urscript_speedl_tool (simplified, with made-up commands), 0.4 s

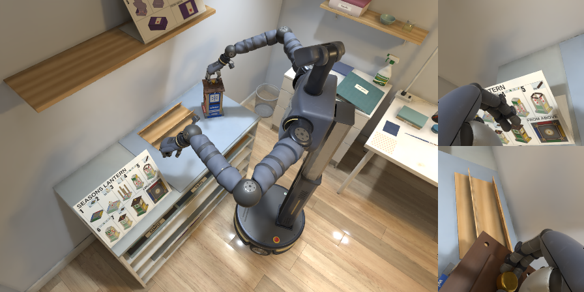R 11 1148 1386, 1 100 0, -98 1 -22, 18, tips 17 29 124, 24 62 125, 6 62 125, -10 43 56, -22 42 51. L -165 1011 720, 0 100 0, 97 0 -26, 25, tips 15 -27 125, 24 -66 126, 6 -67 125, -10 -40 66, -22 -39 60. Base. Camera 1415, 3 79 61, 100 -4 0

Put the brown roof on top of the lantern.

right: speedl(in_tool([0.001, 0.001, 0.032, -0.03, 0.04, -0.06]), a=5)
right: rq_move(245)
right: set_thumb([0.000, 0.000, 0.000])
right: set_index([0.000, 0.000, 0.000])
right: set_middle([0.000, 0.000, 0.000])
right: set_ring([0.000, 0.000, 0.000])
right: set_little([0.000, 0.000, 0.000])
left: speedl(in_tool([0.000, 0.000, 0.000, 0.00, 0.00, 0.00]), a=5)
left: rq_move(190)
left: set_thumb([0.000, 0.000, 0.000])
left: set_index([0.000, 0.000, 0.000])
left: set_middle([0.000, 0.000, 0.000])
left: set_ring([0.000, 0.000, 0.000])
left: set_little([0.000, 0.000, 0.000])
set_base([0.000, 0.000, 0.000])
